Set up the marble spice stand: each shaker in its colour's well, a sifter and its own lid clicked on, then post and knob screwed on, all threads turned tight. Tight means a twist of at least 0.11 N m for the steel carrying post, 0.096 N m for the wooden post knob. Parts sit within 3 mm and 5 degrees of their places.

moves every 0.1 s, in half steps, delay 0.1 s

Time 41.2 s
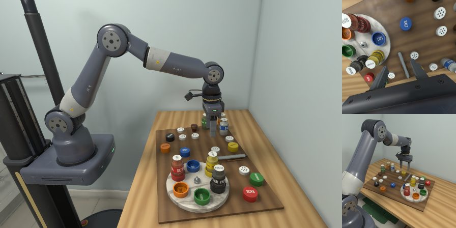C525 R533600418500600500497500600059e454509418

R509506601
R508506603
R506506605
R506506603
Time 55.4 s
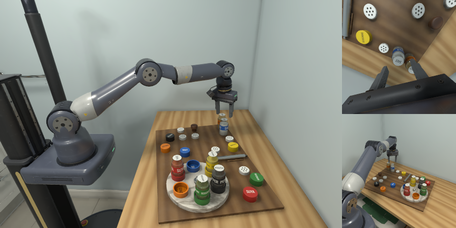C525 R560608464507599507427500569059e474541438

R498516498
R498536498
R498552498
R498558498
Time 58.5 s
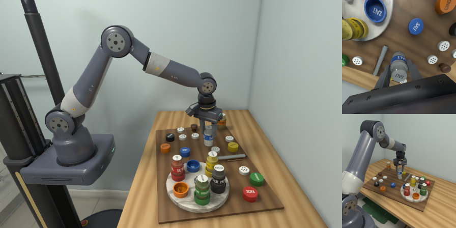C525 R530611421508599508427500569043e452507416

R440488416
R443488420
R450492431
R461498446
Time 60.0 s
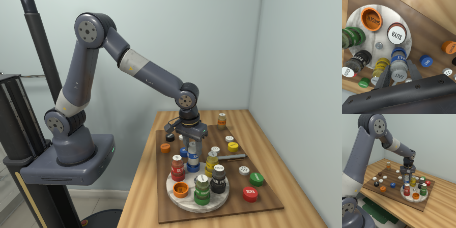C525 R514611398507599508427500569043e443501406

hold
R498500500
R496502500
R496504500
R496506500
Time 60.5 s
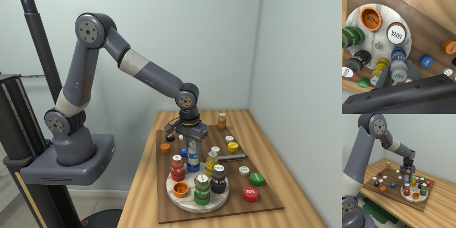C525 R514612398507599508427500569043e443501406

R498510500
R498510500
R498508500
R498508500
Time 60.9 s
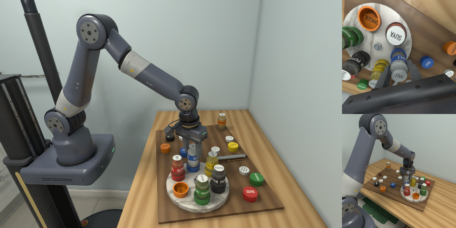C525 R513614398507599508427500569043e444502406

R498510500
R498510500
R498510498
R498508498
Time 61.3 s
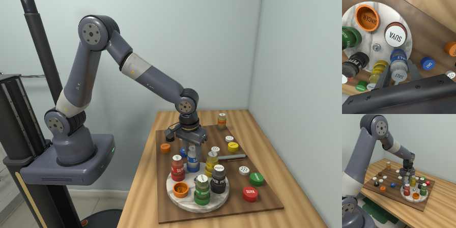C525 R513617398507599508427500569043e446503406

R500508500
R500508500
R498498500
hold
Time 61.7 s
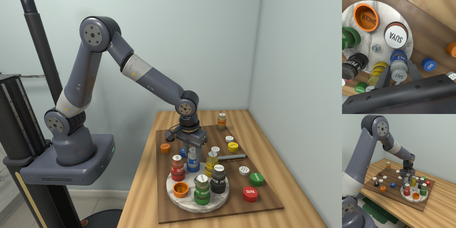C525 R513618398507599508427500569043e446503406

hold
hold
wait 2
R498498500500500500516
hold
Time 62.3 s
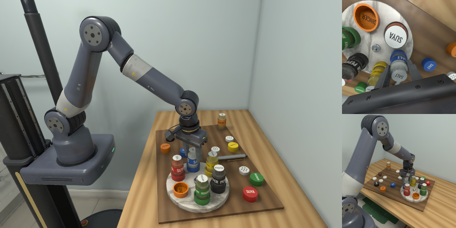C525 R513618398507599507427500569047e446503406

hold
hold
hold
R498480500
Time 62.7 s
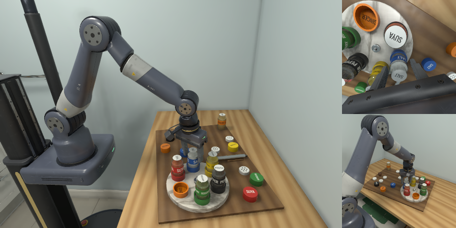C525 R513618398507599507427500569059e446503406

R500458500
R501440506
R507434515
R519450536500506498500
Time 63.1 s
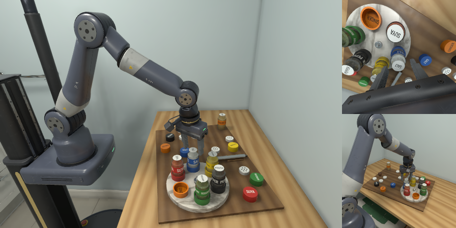C525 R514607399507599507427500569059e441500408

R535472559502512498500
R545492581502516498500
R552498591502518496500
R555500598502518496500
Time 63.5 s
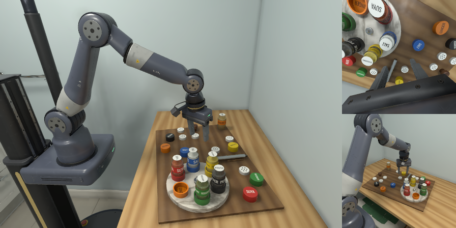C525 R524603415510599507436501576059e445501414

R555500598504518496500
R555500596504516496500
R555500596502518496500
R555500596502518496500
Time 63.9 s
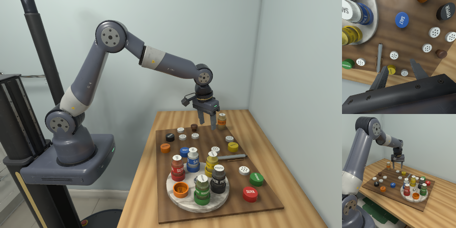C525 R536604436513599507446501584059e453508424

R555500598504518496500
R555500598505518494500
R553500595503518494500
R554498593502516496500
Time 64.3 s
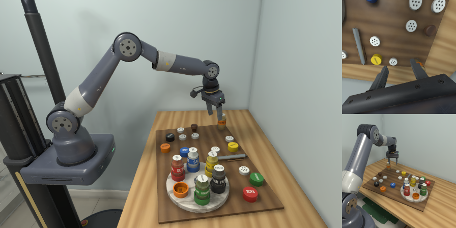C525 R549604458517598507459501591059e461519434

R554498593502516496500
R548500583502516496500
R542502570502514496500
R524510542502508496500
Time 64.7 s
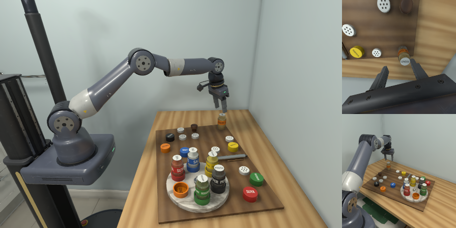C525 R560605476519598505470501595059e469536445

R508520517
R502514502
hold
R498498498
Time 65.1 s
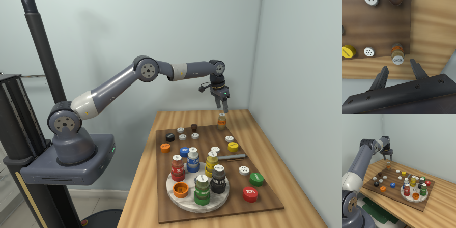C525 R561608479520598506471500596059e470539446

hold
R498498498
hold
R498506498
R498524498
R500542496
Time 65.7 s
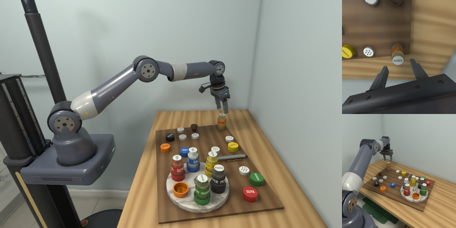C525 R562611479520598506471500596059e471540446

R500556498
R498556498
R498544498
R498524498
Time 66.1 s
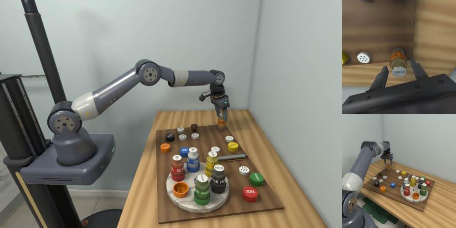C525 R562622479520598506471500596059e472544446

R498510498
hold
hold
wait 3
R496496498
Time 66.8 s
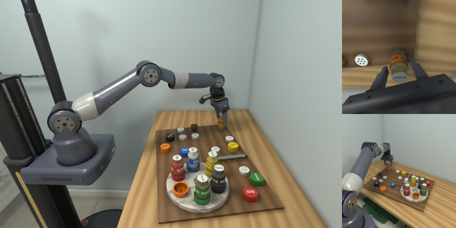C525 R562624478520598506471500596059e473545447

hold
hold
hold
R498496498500500500479
hold
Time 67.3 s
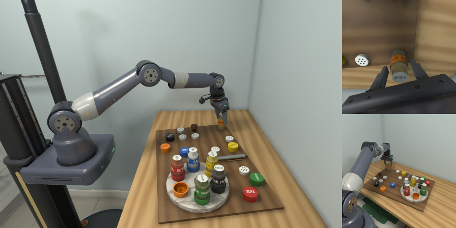C525 R562623478520598506471500596056e472544446

R498498498
hold
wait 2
R496490496
R495470491
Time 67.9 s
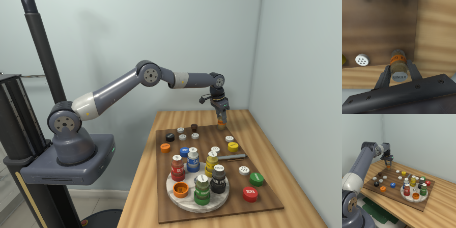C525 R562623478520598506471500596043e472544446

R488452479
R474450457
R462454434
R452460415
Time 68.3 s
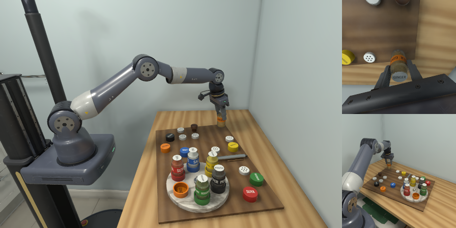C525 R558615472520598506471500596043e467531441

R446466407
R444468406
R446468407
R447468405
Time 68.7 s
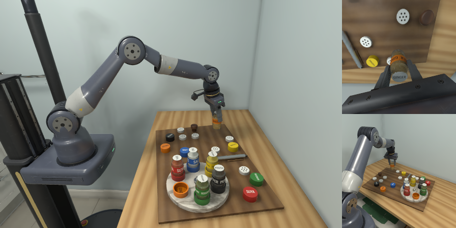C525 R547608452521598506471500596043e458514430

R445468402
R445468402
R446468407
R444468406
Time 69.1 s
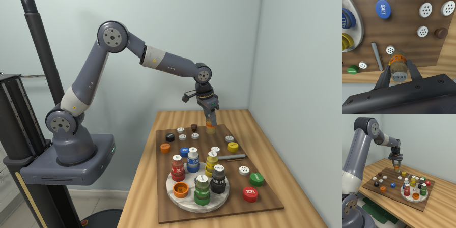C525 R536601431521598506471500596043e447503420

R444468406
R447468405
R447468405
R445468404
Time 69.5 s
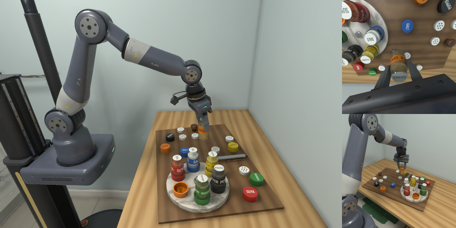C525 R524594411521598506470500596043e436496412

R445470404
R447472405
R447478405498502502500
R447492405
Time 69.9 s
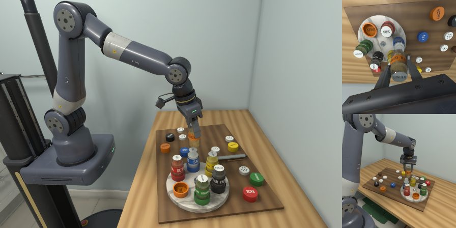C525 R512588390521598507471500596043e426492406

R448514409
R455544421
R467568441
R479584462
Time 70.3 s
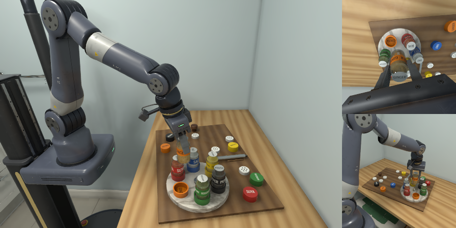C525 R502594372520598506471500596043e426493400

R488580479
R495562491
R496536498
R498512500
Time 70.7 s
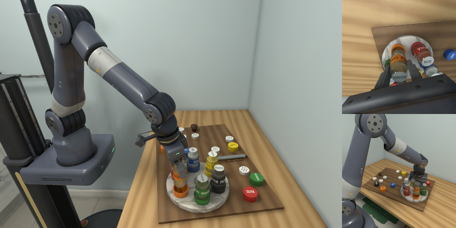C525 R500610368520598506471500596043e432497395

hold
hold
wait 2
R498500502
R500500502
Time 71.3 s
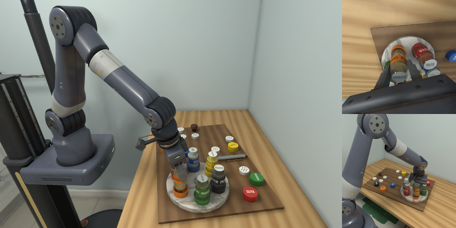C525 R500611368520598506471500596043e432497395

hold
hold
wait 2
R498502502
R498506502
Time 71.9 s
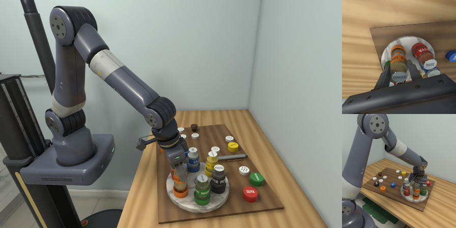C525 R500611368520598506471500596043e432497395

R498508502
R498510500
R498510500
R498510500
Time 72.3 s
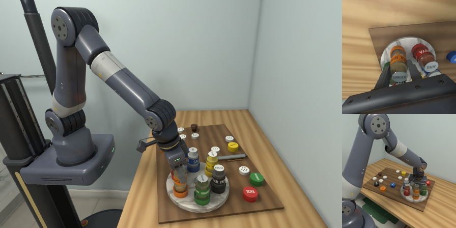C525 R500614369520598506471500596043e434498395

R500510500
R500510500
R498508500
R498508500
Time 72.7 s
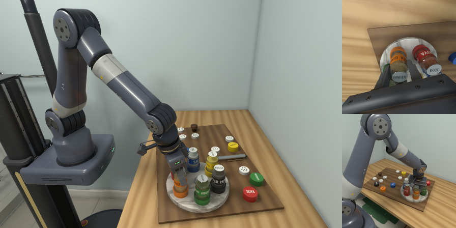C525 R500616369520598506471500596043e435499394

R498510500
R500510500
R498508500
R498498500
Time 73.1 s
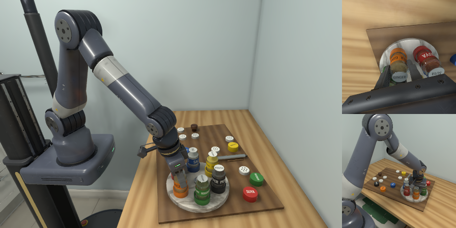C525 R500618369520598506471500596043e436499393

hold
hold
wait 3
R500498500500500500511
hold
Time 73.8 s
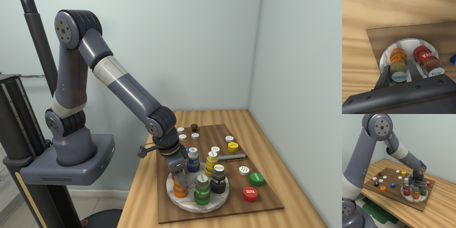C525 R500618369520598506471500596043e436499393

hold
R498500502
R498498502
R498484500
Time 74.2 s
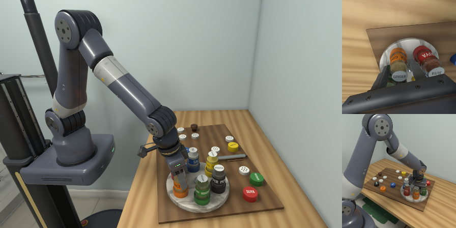C525 R500618369520598506471500596054e436499393

R498466500
R502446502
R510434505
R525446512502506502500
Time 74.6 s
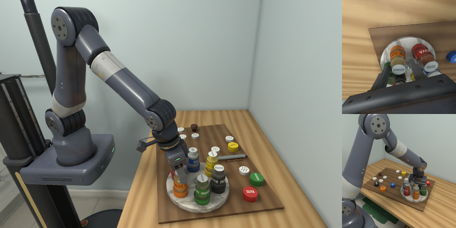C525 R501609369520598506471500596054e431496397

R546466520502514504500
R568484528502520504500
R583494536501524506500
R593498541501526506500
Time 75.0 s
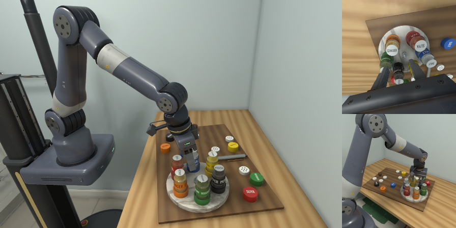C525 R512603374517598504483499598054e438499399

R593498541499524506500
R591496539499524506500
R591496541501526506500
R591498541502526504500
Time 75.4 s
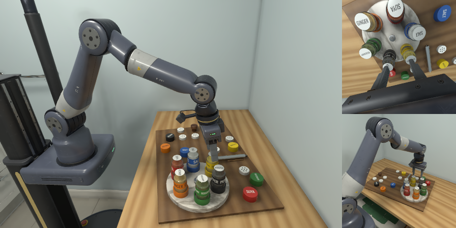C525 R533602383512599501502498600054e453510402

R593498541502526504500
R587506538501526506500
R577518531501526506500
R562540524501528506500
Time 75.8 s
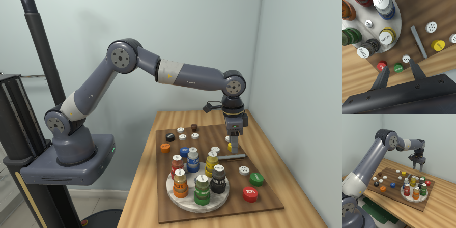C525 R553604391507600500522498598054e469528405

R545562514501528506500
R526576506502524504500
R512582501500522504500
R506566499500518502500
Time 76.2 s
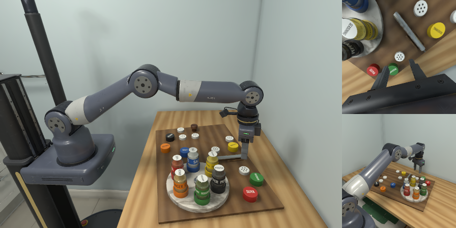C525 R561618394502600500540499591054e478546405

R504546498502512502500
R500522498
R498506500
hold
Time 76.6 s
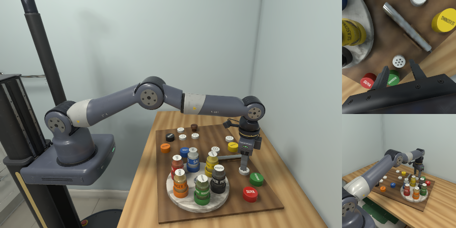C525 R562627394500600500547500588054e480552405

hold
R498516498
R500534498
R500538498
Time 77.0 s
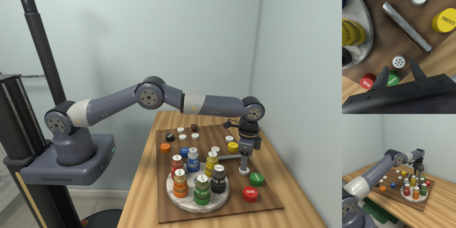C525 R562630394500600500547500588054e480554405

R500530498
R498516500
hold
hold
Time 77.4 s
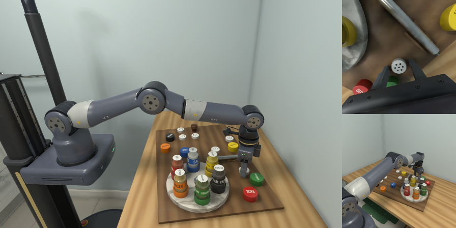C525 R562635394500600500547500588054e481556405

hold
R498500498498500500470
hold
R498498500
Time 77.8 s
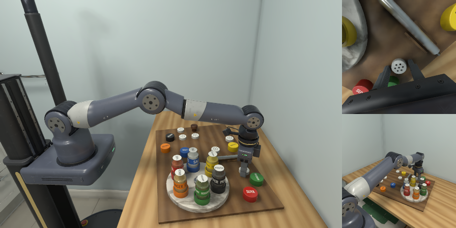C525 R562635394500600499547501588040e481556405

hold
hold
hold
R496496500
R496480500
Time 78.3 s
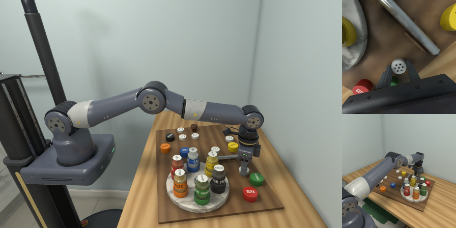C525 R562635394500600499547501588038e481556405

R492458497
R485434493
R475418486
R462412474
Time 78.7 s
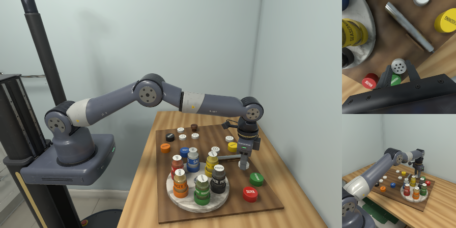C525 R560622392500600499547500588038e477545405

R449418465
R436430454
R429446447
R425460443
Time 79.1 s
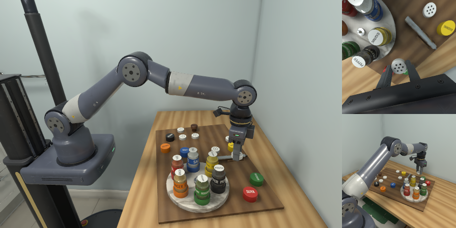C525 R547607383500600500547500588038e467525401

R429474445
R436484452
R447490461
R466504475
